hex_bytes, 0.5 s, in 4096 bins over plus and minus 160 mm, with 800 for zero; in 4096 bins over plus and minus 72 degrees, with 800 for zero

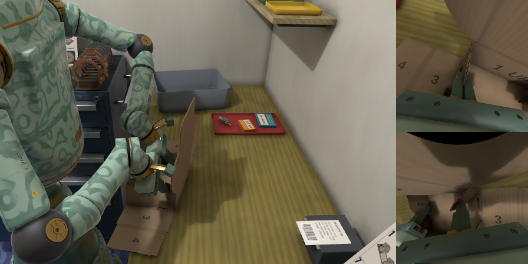R -84 645 729, 36 86 37, -3 40 -92, 0. L -61 679 903, 60 80 3, 3 2 -100, 2. Base. Camera 1507, 2 52 85, 100 -3 0

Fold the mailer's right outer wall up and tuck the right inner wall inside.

677C5D4D38A97AC826FEE800800800800800800FFF800800800
